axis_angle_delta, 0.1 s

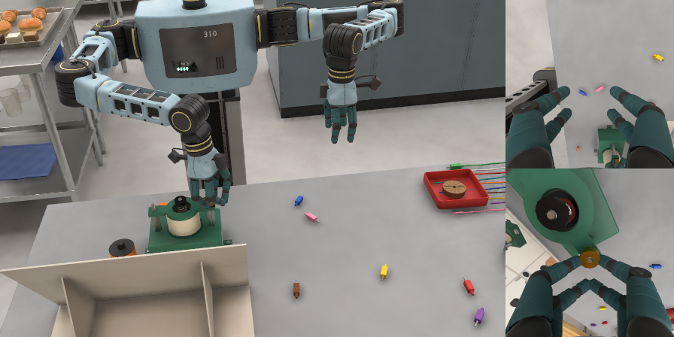R 530 23 148, 9 16 -98, -86 51 0, 18, tips 18 -17 130, 19 17 131, -19 5 126, -19 -5 126. L 415 327 235, 0 0 -100, 100 0 0, 54, tips 19 35 131, 19 -35 131, -19 -35 131, -19 34 131. Base. Camera 1477 75 885, -82 3 -57, 8 99 -6

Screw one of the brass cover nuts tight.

right position: 0.3 -0.7 0.1; rotation: -0.03 -0.02 -1.00 16.0; gripper: 0.3; thumb: 0.0 2.5 -1.3; index: 0.0 -3.8 -2.4; middle: 0.0 -2.3 -1.5; ring: 0.0 2.3 -1.5
left position: -0.1 -0.1 0.1; rotation: 0.93 -0.38 -0.01 0.2; gripper: 5.4; thumb: 0.0 -0.1 0.0; index: 0.0 0.0 0.0; middle: 0.0 0.0 0.0; ring: 0.0 0.0 0.0
base: 0.0 0.0 0.0
